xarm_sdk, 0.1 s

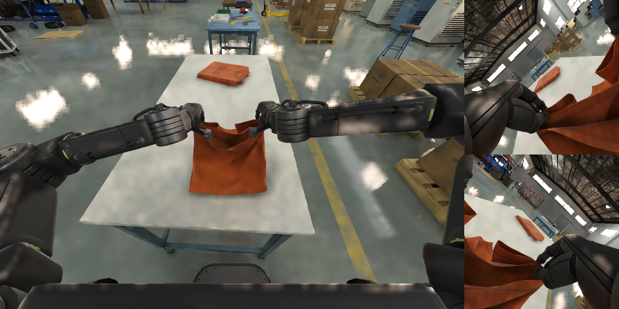R 546 -94 1032, 40 6 -91, 91 12 41, 0, tips 15 40 102, 19 52 107, 1 49 106, -10 41 102, -23 43 92. L 539 105 1030, 41 -4 -91, -91 9 -41, 0, tips 15 -42 101, 17 -52 106, 3 -46 105, -11 -42 103, -23 -43 92. Base. Head 0 50. Camera 131 -1 1359, 64 0 -77, 0 -100 0
right.set_servo_cartesian([545.9, -93.5, 1031.5, 156.1, -0.1, 97.8])
right.set_gripper_position(0)
right.move_thumb(15.0, 39.8, 101.6)
right.move_index(19.0, 52.0, 106.5)
right.move_middle(1.1, 48.7, 106.2)
right.move_ring(-10.2, 40.9, 101.7)
right.move_little(-23.5, 43.2, 92.0)
left.set_servo_cartesian([538.9, 105.3, 1029.9, -156.0, 0.1, -95.9])
left.set_gripper_position(0)
left.move_thumb(14.8, -42.3, 100.9)
left.move_index(17.4, -52.1, 106.4)
left.move_middle(2.5, -46.2, 104.8)
left.move_ring(-10.7, -41.8, 102.6)
left.move_little(-23.1, -43.1, 92.0)
base.move(0.0, 0.0, 0.0)
head.move(0.1, 49.9)

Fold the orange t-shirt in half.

right.set_servo_cartesian([545.9, -92.9, 1031.8, 156.0, -0.1, 97.7])
right.set_gripper_position(6)
right.move_thumb(18.1, 67.7, 83.3)
right.move_index(15.8, 26.0, 94.5)
right.move_middle(3.6, 36.2, 99.9)
right.move_ring(-10.2, 41.3, 101.7)
right.move_little(-23.4, 43.6, 92.0)
left.set_servo_cartesian([538.8, 105.9, 1030.0, -155.9, 0.0, -95.9])
left.move_thumb(17.9, -67.4, 83.8)
left.move_index(16.4, -26.1, 94.3)
left.move_middle(3.8, -36.5, 99.8)
left.move_ring(-10.7, -41.6, 102.6)
left.move_little(-23.0, -43.5, 92.0)
base.move(5.7, -0.1, 0.0)
